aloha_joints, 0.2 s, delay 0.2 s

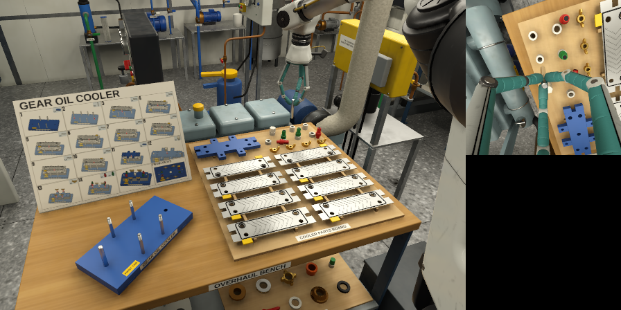R joints 51 105 -85 70 112 -62 -109, 151 -874 984, 0 0 -100, 36 93 0, 5, tips 0 -7 199, 8 4 199, -10 6 199. Torso joints 498. Base. Camera 244 213 1483, 9 -82 -56, -99 -12 1
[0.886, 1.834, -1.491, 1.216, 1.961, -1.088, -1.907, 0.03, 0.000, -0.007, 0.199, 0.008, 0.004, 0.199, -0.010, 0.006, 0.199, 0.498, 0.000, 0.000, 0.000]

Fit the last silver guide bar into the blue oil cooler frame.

[0.872, 1.928, -1.357, 1.615, 1.789, -1.119, -1.595, 0.00, 0.000, -0.002, 0.197, -0.001, 0.000, 0.196, -0.003, 0.001, 0.196, 0.499, 0.000, 0.000, 0.000]
